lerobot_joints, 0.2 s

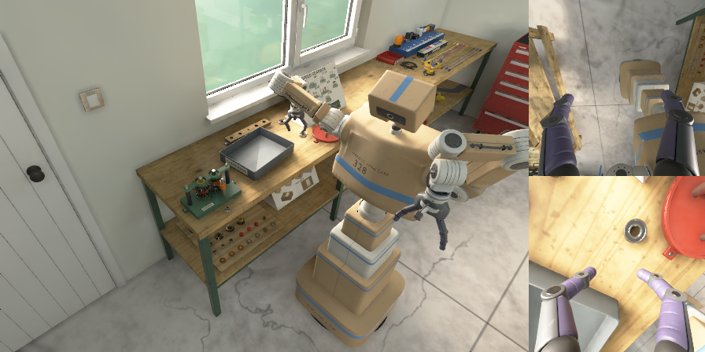R joints 148 62 61 109 54 11 -36, -133 -624 80, -13 -4 -99, -54 84 3, 61, tips 0 -39 146, 0 38 147. L joints 164 23 -133 98 -84 61 -129, 328 280 367, 0 0 -100, 0 -100 0, 126, tips 0 75 146, 0 -74 147. Torso joints 453. Base. Camera 1105 427 1151, -51 -55 -66, -73 68 0
{"right_j1.pos": 147.8, "right_j2.pos": 61.9, "right_j3.pos": 60.7, "right_j4.pos": 109.5, "right_j5.pos": 53.6, "right_j6.pos": 11.3, "right_j7.pos": -36.3, "right_grip.pos": 48, "right_thumb_x.pos": 0.0, "right_thumb_y.pos": -39.1, "right_thumb_z.pos": 145.9, "right_index_x.pos": 0.0, "right_index_y.pos": 38.1, "right_index_z.pos": 146.6, "left_j1.pos": 164.2, "left_j2.pos": 23.5, "left_j3.pos": -133.3, "left_j4.pos": 97.8, "left_j5.pos": -83.8, "left_j6.pos": 61.1, "left_j7.pos": -128.7, "left_grip.pos": 100, "left_thumb_x.pos": 0.0, "left_thumb_y.pos": 74.6, "left_thumb_z.pos": 146.0, "left_index_x.pos": 0.0, "left_index_y.pos": -74.1, "left_index_z.pos": 146.5, "t1.pos": 452.5, "forward.pos": 0.0, "left.pos": 0.0, "turn_left.pos": 0.0}

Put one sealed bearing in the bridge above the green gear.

{"right_j1.pos": 151.6, "right_j2.pos": 68.4, "right_j3.pos": 54.9, "right_j4.pos": 104.7, "right_j5.pos": 54.0, "right_j6.pos": 8.9, "right_j7.pos": -27.6, "right_grip.pos": 48, "right_thumb_x.pos": 0.0, "right_thumb_y.pos": -39.3, "right_thumb_z.pos": 145.9, "right_index_x.pos": 0.0, "right_index_y.pos": 38.4, "right_index_z.pos": 146.7, "left_j1.pos": 164.2, "left_j2.pos": 23.5, "left_j3.pos": -133.2, "left_j4.pos": 97.8, "left_j5.pos": -83.7, "left_j6.pos": 61.0, "left_j7.pos": -128.7, "left_grip.pos": 100, "left_thumb_x.pos": 0.0, "left_thumb_y.pos": 74.6, "left_thumb_z.pos": 146.0, "left_index_x.pos": 0.0, "left_index_y.pos": -74.1, "left_index_z.pos": 146.5, "t1.pos": 452.7, "forward.pos": 0.1, "left.pos": 0.1, "turn_left.pos": 0.0}
